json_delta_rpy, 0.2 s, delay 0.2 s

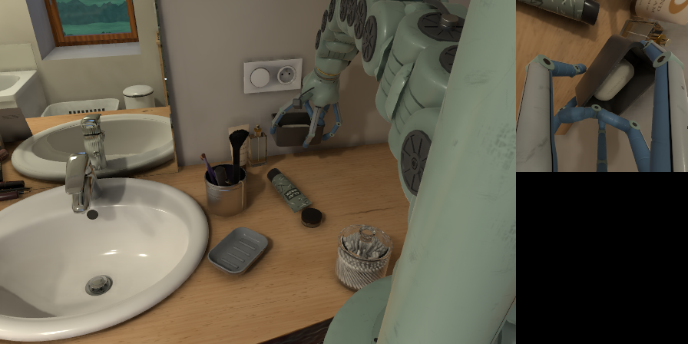R 771 -104 981, 42 2 -91, 85 -34 39, 81, tips 0 -53 191, 89 -29 192, -23 -32 116, -28 39 196, -46 -15 195. Camera -141 237 1488, 81 -18 -56, -22 -98 0

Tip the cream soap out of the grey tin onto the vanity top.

{"arm": {"position": {"x": -21.2, "y": -8.6, "z": 2.0}, "rotation": {"roll": 7.4, "pitch": 1.2, "yaw": -12.3}, "grip": 0.37}}
